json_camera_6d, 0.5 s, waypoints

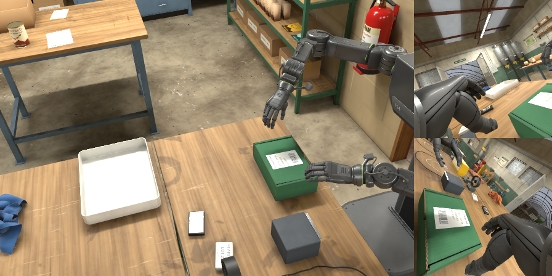R 261 -62 1535, -4 84 54, -62 40 -68, 69, tips 13 -2 105, 18 80 105, 3 80 106, -11 81 102, -22 79 90. L 339 117 1289, -56 34 76, 81 43 40, 50, tips 13 -8 104, 17 -71 106, 4 -71 105, -10 -71 102, -23 -73 92. Base. Camera 1915, -6 -76 -64
{"right": {"position": [0.261, -0.062, 1.535], "rotation": [0.786, 0.360, -0.503, -0.617, 0.403, -0.676], "gripper": 0.069, "thumb": [0.013, -0.002, 0.105], "index": [0.018, 0.080, 0.105], "middle": [0.003, 0.080, 0.106], "ring": [-0.011, 0.081, 0.102], "little": [-0.022, 0.079, 0.090]}, "left": {"position": [0.339, 0.117, 1.289], "rotation": [0.191, -0.832, 0.520, 0.808, 0.434, 0.398], "gripper": 0.050, "thumb": [0.013, -0.008, 0.104], "index": [0.017, -0.071, 0.106], "middle": [0.004, -0.071, 0.105], "ring": [-0.010, -0.071, 0.102], "little": [-0.023, -0.073, 0.092]}, "base": [0.000, 0.000, 0.000]}

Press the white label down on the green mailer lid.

{"right": {"position": [0.252, 0.049, 1.450], "rotation": [0.785, 0.361, -0.503, -0.618, 0.399, -0.678], "gripper": 0.070, "thumb": [0.012, -0.002, 0.105], "index": [0.018, 0.080, 0.105], "middle": [0.003, 0.080, 0.106], "ring": [-0.011, 0.081, 0.102], "little": [-0.023, 0.082, 0.089]}, "left": {"position": [0.339, 0.117, 1.288], "rotation": [0.192, -0.833, 0.519, 0.808, 0.434, 0.399], "gripper": 0.050, "thumb": [0.013, -0.008, 0.104], "index": [0.017, -0.071, 0.106], "middle": [0.004, -0.071, 0.105], "ring": [-0.010, -0.070, 0.102], "little": [-0.023, -0.072, 0.092]}, "base": [0.000, 0.000, 0.000]}
